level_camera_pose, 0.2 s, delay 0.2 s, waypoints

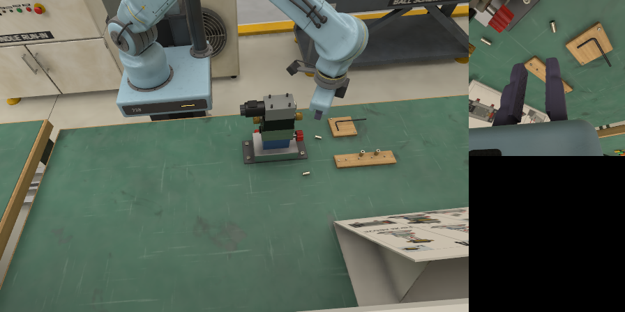R 193 522 492, 0 100 0, 40 0 92, 22. Base. Camera 654, -5 83 56, 100 5 0
R548631373500600500540500592022 B500500500

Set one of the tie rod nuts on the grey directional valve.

R553651376501600500540500591022 B500501500
